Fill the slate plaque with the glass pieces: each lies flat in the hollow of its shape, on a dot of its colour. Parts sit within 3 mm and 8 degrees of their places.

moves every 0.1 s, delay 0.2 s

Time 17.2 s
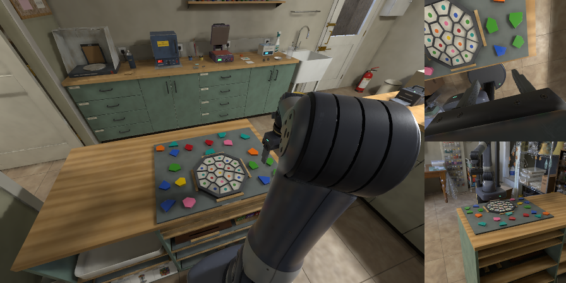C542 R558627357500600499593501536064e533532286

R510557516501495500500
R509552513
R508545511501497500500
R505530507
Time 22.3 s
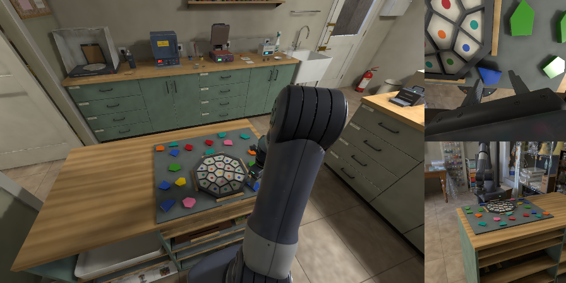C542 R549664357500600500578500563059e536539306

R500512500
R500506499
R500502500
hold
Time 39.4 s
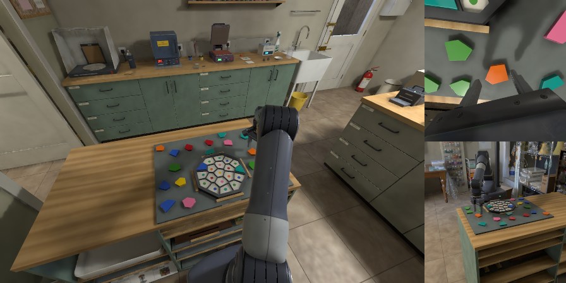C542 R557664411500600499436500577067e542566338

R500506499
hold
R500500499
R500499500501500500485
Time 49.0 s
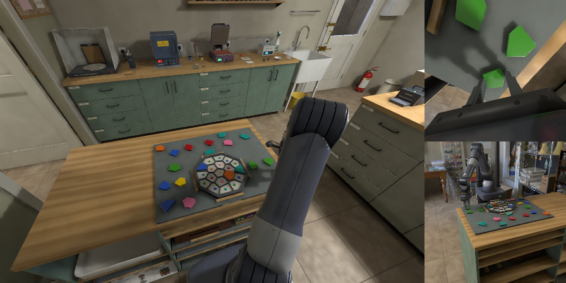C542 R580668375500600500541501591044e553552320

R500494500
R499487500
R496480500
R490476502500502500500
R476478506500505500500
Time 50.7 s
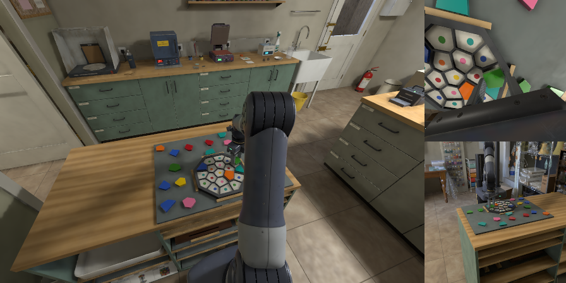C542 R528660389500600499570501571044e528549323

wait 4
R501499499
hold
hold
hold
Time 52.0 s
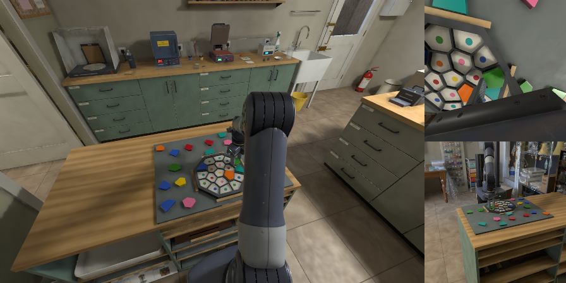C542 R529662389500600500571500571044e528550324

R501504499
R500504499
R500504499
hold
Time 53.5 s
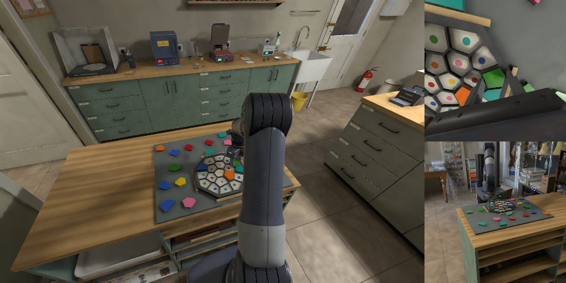C542 R529665389500600500571500571050e528551325

R500491500500500500520
R501486503501502500500
R504484507501505500500
R509486519502511500500
R513490533503518500500
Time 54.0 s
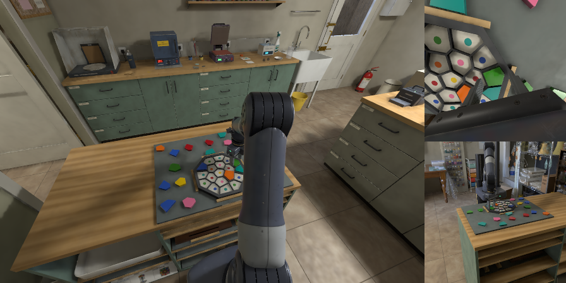C542 R529661390500600501572499569066e528549323

R518494545505526500500
R522498553506531500500
R523499556506532500500
R524500557507533501500
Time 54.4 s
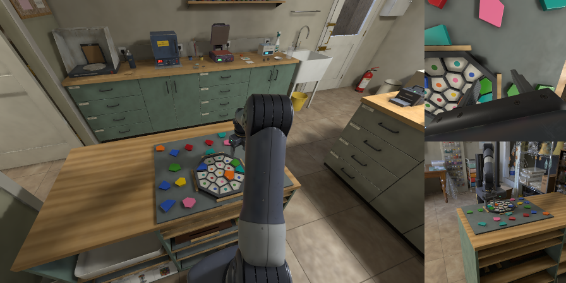C542 R535657406501600506590496543070e531557332

R523500557508533501500
R523502556508532502500
R520504549507528502500
R516505538506522502500
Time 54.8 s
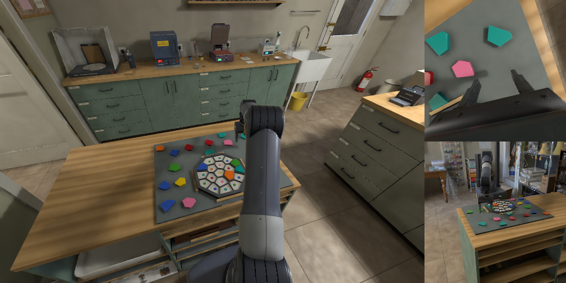C542 R545658431505599514600496495070e535575345

R510505524504514502500
R505505512503507501500
R502504504
R500502500
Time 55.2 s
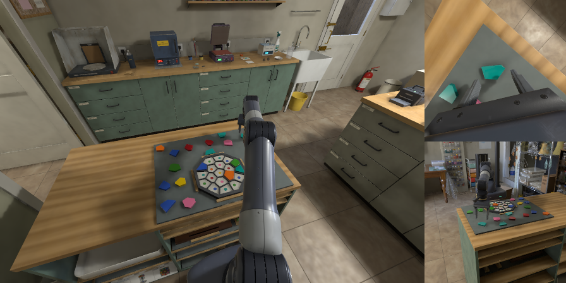C542 R550660445506598518595500468070e537588351

hold
hold
R500504500
R500509500
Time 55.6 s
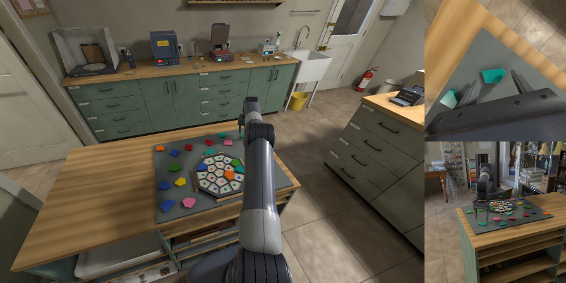C542 R551661446507598519594500466070e537589352

R500514500
R500514500
R500511499
R500505499
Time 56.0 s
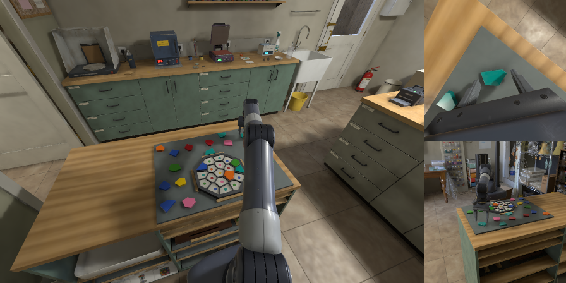C542 R551665447507598519594500466070e537591353

hold
R500500499
R500500499500500500486
hold
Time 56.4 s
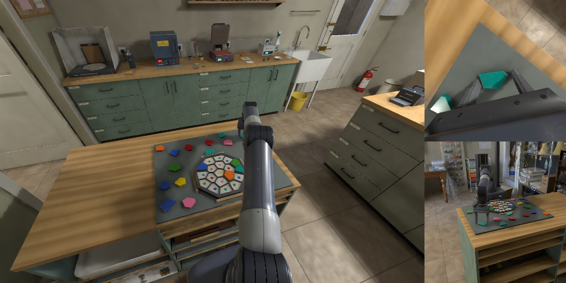C542 R551668447507598519594500466070e537593353

hold
hold
hold
hold
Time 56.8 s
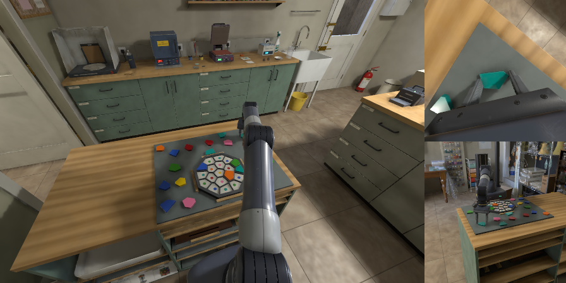C542 R551669447507598519594500466060e537593353

R500493499500500500496
R499487499
R497479497500499500500
R494475493500497500500
R485477482500492500500
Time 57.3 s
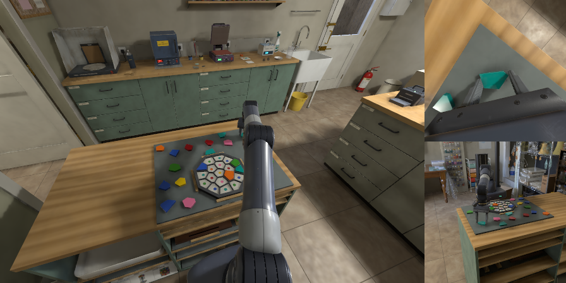C542 R551666447507598519594500466059e537592353

R475483472500487500500
R465490462500482500500
R460496455500479500500
R457499451500477500500
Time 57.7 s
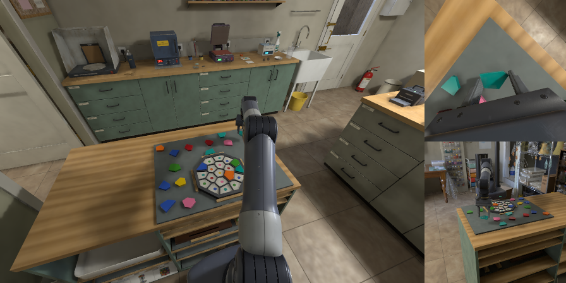C542 R542657438504598520598500481059e533572343

R457500451499477500500
R456501450499477500500
R458502452499478501500
R463504457499481501500
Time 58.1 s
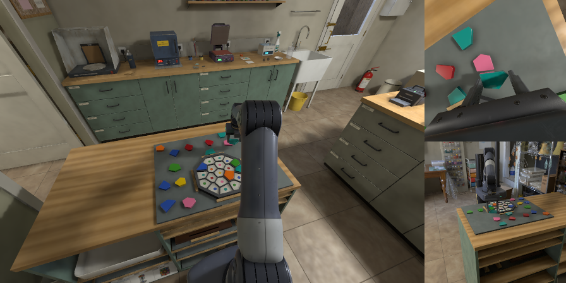C542 R524657417498598521599499514059e526556330

R471506467499485500500
R482507479499490500500
R491506489500495500500
R497505495
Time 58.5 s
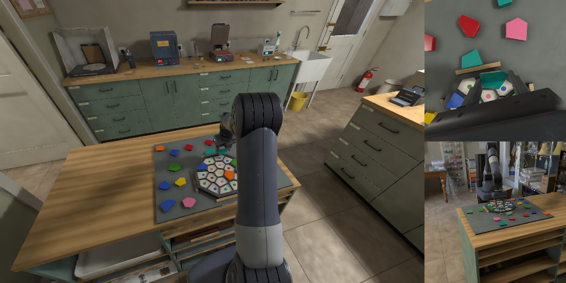C542 R510659401492598519592500540059e521550323

R500503499
hold
hold
hold
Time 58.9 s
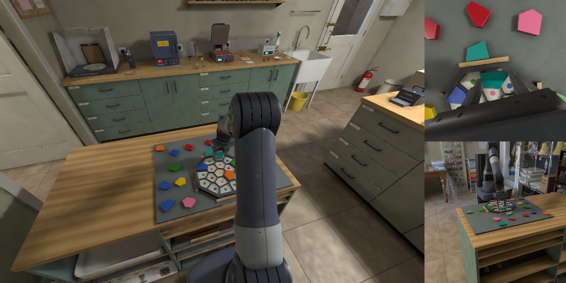C542 R508661399492598518591500542059e521550323

R500501499500499501500
R500503500
R500504500
R501504500
R501504499
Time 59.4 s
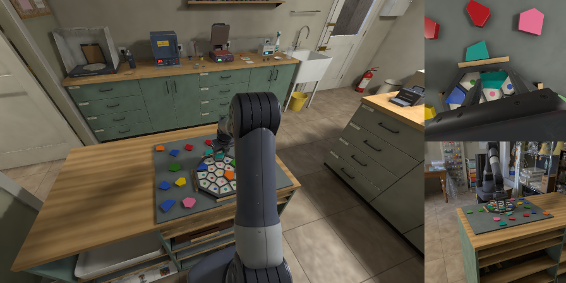C542 R508662399491598518590501543059e521551324

R500504499
R500504499
hold
hold
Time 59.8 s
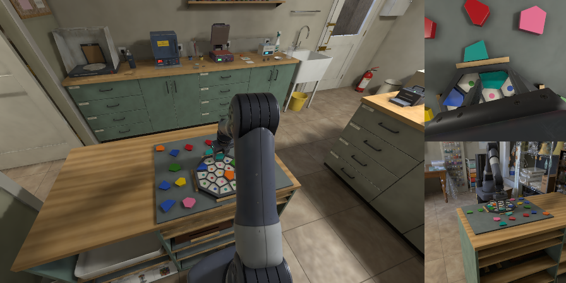C542 R508664399491598518590501543059e521551325

hold
R500500499500500500510
R500500499500500500506
hold
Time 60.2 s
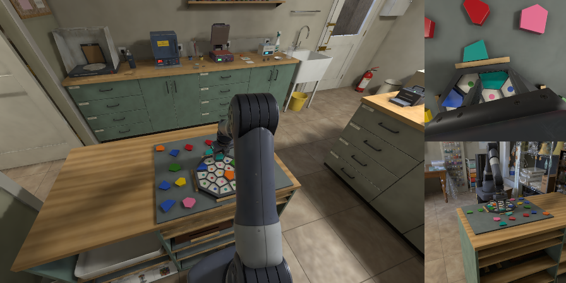C542 R508665399491598518590501543062e521551325

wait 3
R501496500
R501491500500499500492
R502486502500497499500
R504484507499493498500
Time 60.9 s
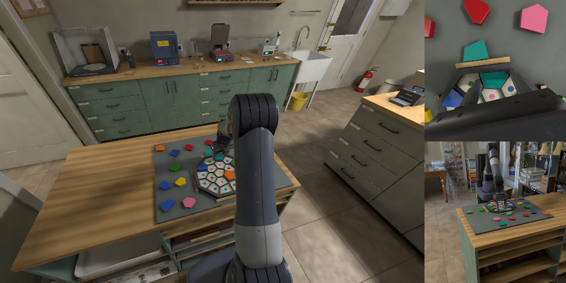C542 R508664399491598518590501543065e521551325

R509486520498483496500
R514490534497471493500
R520496546495460491500
R522501551494455491500
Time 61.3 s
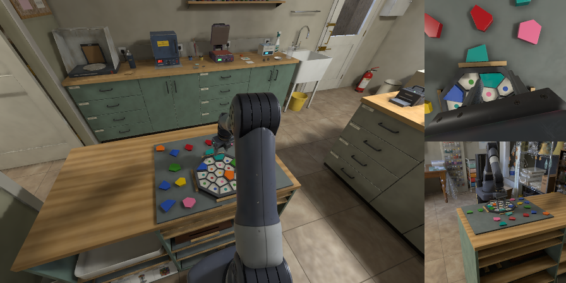C542 R510658404492598516584498555057e521552326

R521504548494457493500
R517505540495464495500
R511506526497476497500
R506506513499487499500
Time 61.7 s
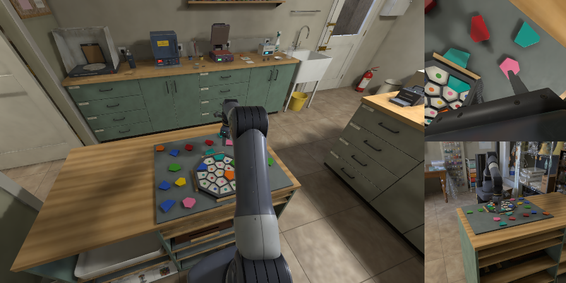C542 R518658424498600503535498594057e524571343

R503503505
R501502501
hold
R500500499500500499500
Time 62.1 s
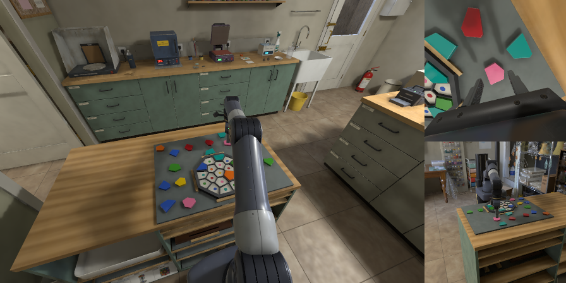C542 R522661432500600499511501599057e525584350

hold
hold
R500504499
R499509499
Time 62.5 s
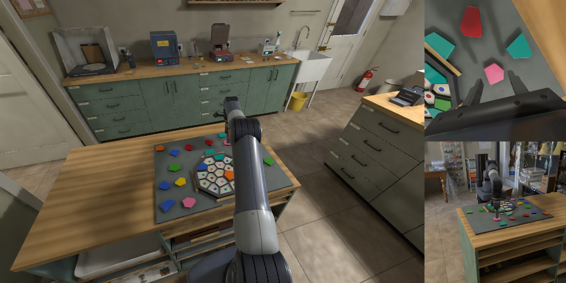C542 R522661432500600499511501599057e524584350

R499513499501500501500
R500513500
R501510500
R500506499
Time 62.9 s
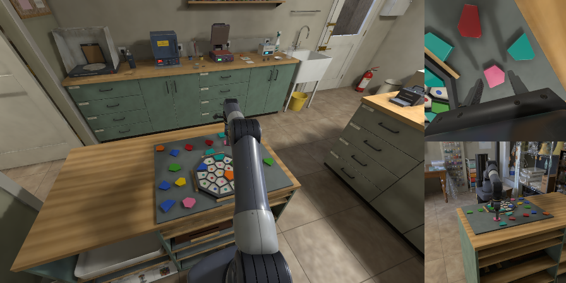C542 R521666432500600500511500599057e524585351

R500502499
hold
R500499499500500500485
hold
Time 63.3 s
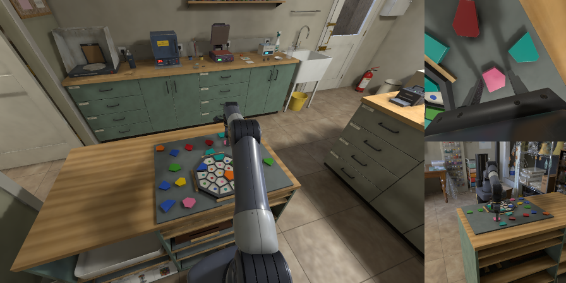C542 R521668432500600500511500599057e524586351

hold
hold
hold
hold
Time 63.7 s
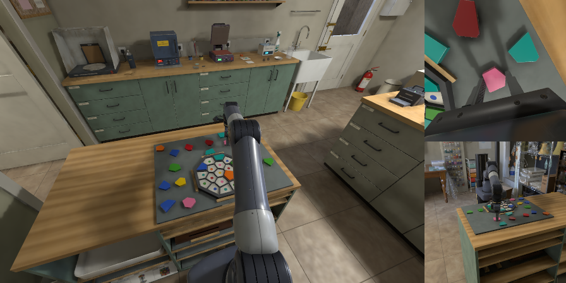C542 R521668432500600500511500599046e524586351

R500494499
R500487498500499500500
R500479496
R499476491500498500500
R496478479500495500500
R494483466500491500500
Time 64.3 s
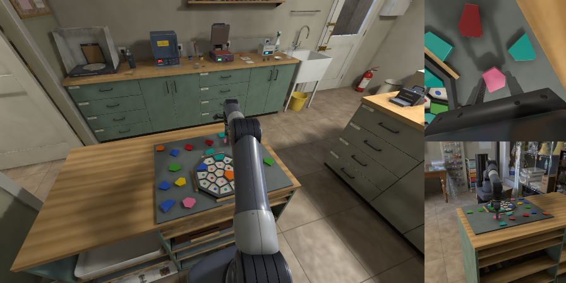C542 R521663432500600500511500599046e524583350

R491490453500488500500
R489496444499486500500
R489499440499485500500
R489500440500485500500
